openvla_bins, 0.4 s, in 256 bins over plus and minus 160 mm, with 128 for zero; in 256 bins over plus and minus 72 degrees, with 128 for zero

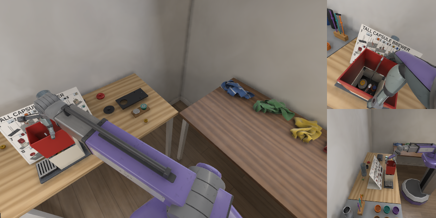R -538 91 740, -18 82 55, -62 -52 58, 93, tips 12 -21 117, 21 111 114, 4 109 121, -12 115 113, -29 115 88. Base. Camera 894, 0 -66 -75

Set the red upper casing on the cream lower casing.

127 129 130 128 129 128 254 128 128 128 128 128 128 128 128 128 128 128 128 127 128 129 128 128 128
